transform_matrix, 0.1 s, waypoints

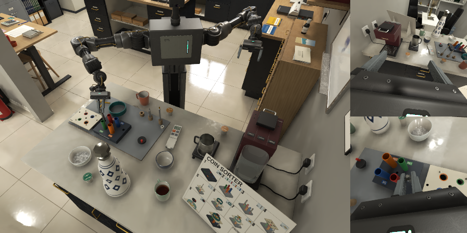R 510 -500 134, 71 -4 -71, -5 -100 0, 14. L 338 432 362, 84 -41 -36, -46 -88 -8, 110. Base. Camera 1453 -108 1090, -67 5 -74, 8 100 0
right matrix: 0.706 -0.050 0.707 0.510 -0.033 -0.999 -0.037 -0.500 0.708 0.003 -0.707 0.134; gripper: 0.014
left matrix: 0.290 -0.463 0.838 0.338 -0.235 -0.883 -0.407 0.432 0.928 -0.079 -0.365 0.362; gripper: 0.110
base: 0.000 0.000 0.000

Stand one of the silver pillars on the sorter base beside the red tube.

right matrix: 0.706 -0.047 0.707 0.510 -0.030 -0.999 -0.037 -0.500 0.708 0.004 -0.707 0.127; gripper: 0.000
left matrix: 0.290 -0.463 0.838 0.338 -0.235 -0.883 -0.407 0.432 0.928 -0.079 -0.365 0.361
